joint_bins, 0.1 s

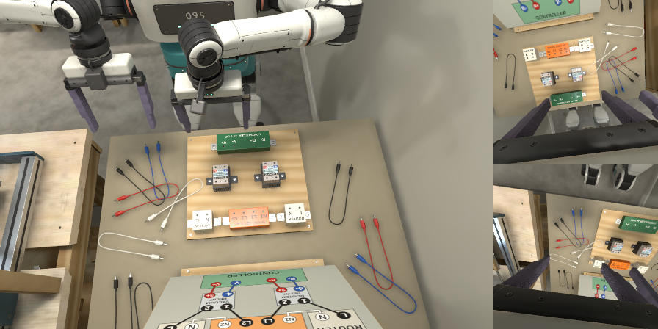R joints 130 46 -96 115 -74 92 -111, 428 -179 289, 34 0 -94, 0 100 0, 128. L joints 116 17 -87 83 -66 103 -110, 439 44 279, 0 0 -100, 0 -100 0, 128. Torso joints 306. Base. Camera 836 108 930, -40 0 -91, 5 100 -2

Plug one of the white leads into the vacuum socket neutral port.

128 128 128 128 128 128 128 255 128 128 128 128 128 128 128 255 128 135 128 139
